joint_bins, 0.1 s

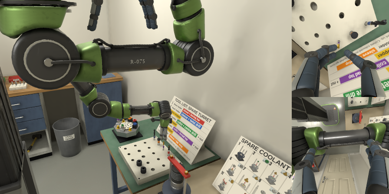R joints 0 79 130 0 111 0, 258 -224 1615, 0 0 -100, 100 0 0, 126, tips 0 -75 146, 12 74 147, -12 74 147. L joints -10 24 61 -37 -68 -110, 641 185 933, -1 0 -100, 63 78 0, 18, tips 0 18 145, 12 -17 146, -12 -17 147. Torso joints 812. Base. Camera 85 -691 1639, 41 82 -39, 90 -44 0

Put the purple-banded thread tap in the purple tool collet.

128 128 128 128 128 128 255 128 128 128 128 128 128 128 128 128 128 131 115 125 135 135 36 128 128 128 128 128 128 128 128 128 128 128 128 128
